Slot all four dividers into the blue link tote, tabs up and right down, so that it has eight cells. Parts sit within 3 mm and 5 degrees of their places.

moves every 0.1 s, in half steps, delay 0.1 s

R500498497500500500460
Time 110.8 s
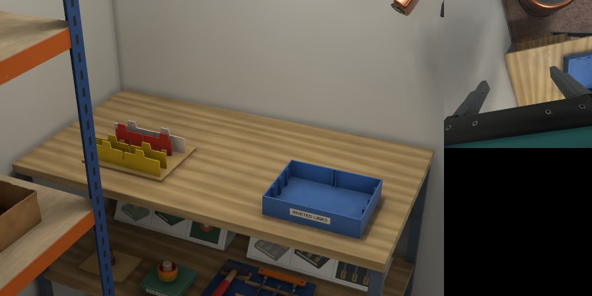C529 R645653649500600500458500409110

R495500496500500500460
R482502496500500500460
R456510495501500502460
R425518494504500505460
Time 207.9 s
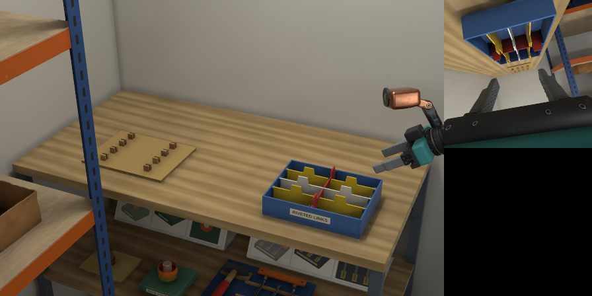C529 R588695586425555537456499410071

hold
hold
hold
hold
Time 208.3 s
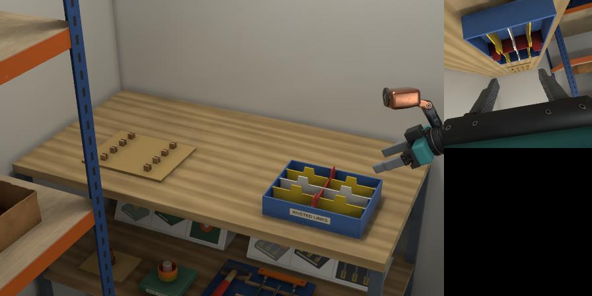C529 R588695586425555537456499410071

done
